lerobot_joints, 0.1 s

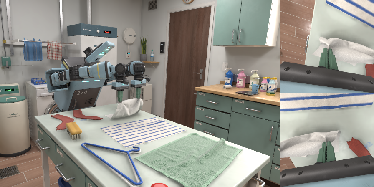R joints 136 7 -95 46 -77 99 -137, 649 -91 992, -1 -1 -100, -5 -100 1, 2. L joints 136 1 -96 37 103 -99 34, 658 72 994, -1 2 -100, -5 -100 -2, 2. Torso joints 338. Base. Camera 1631 -963 1300, -66 72 -20, 73 68 3
{"right_j1.pos": 136.4, "right_j2.pos": 6.8, "right_j3.pos": -94.8, "right_j4.pos": 46.4, "right_j5.pos": -77.1, "right_j6.pos": 98.6, "right_j7.pos": -137.5, "right_grip.pos": 2, "left_j1.pos": 136.4, "left_j2.pos": 0.6, "left_j3.pos": -95.8, "left_j4.pos": 37.0, "left_j5.pos": 102.7, "left_j6.pos": -99.4, "left_j7.pos": 33.8, "left_grip.pos": 2, "t1.pos": 337.9, "forward.pos": 0.0, "left.pos": 0.0, "turn_left.pos": 0.0}

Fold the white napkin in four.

{"right_j1.pos": 135.5, "right_j2.pos": 9.2, "right_j3.pos": -95.4, "right_j4.pos": 52.0, "right_j5.pos": -78.9, "right_j6.pos": 94.7, "right_j7.pos": -134.6, "right_grip.pos": 0, "left_j1.pos": 136.4, "left_j2.pos": 3.6, "left_j3.pos": -98.5, "left_j4.pos": 44.2, "left_j5.pos": 103.2, "left_j6.pos": -94.3, "left_j7.pos": 37.4, "left_grip.pos": 0, "t1.pos": 338.7, "forward.pos": -0.2, "left.pos": -0.1, "turn_left.pos": 0.0}
